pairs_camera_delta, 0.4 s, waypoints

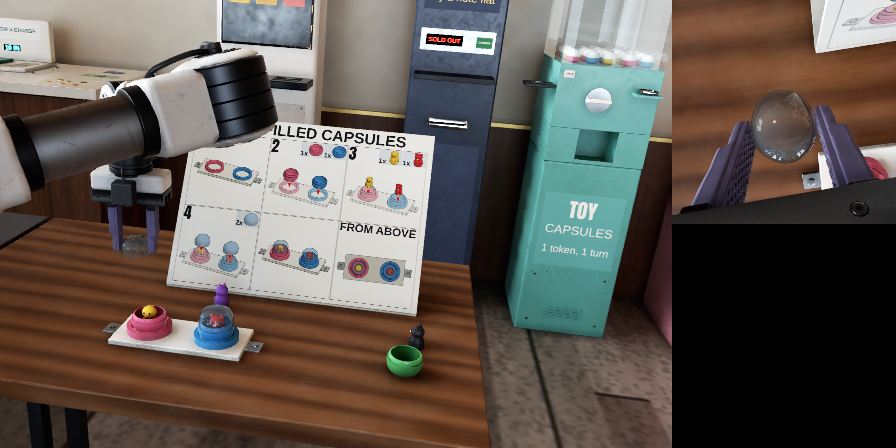R -320 30 1043, -6 93 35, 100 8 -4, 45. Base. Camera 497, 6 -94 -35

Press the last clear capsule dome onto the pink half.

position x=+38 y=+37 z=-85 rotation rx=-0.4 ry=-0.1 rz=+0.2 grip=-6 | base forward=+0 left=+0 turn_left=+0.0
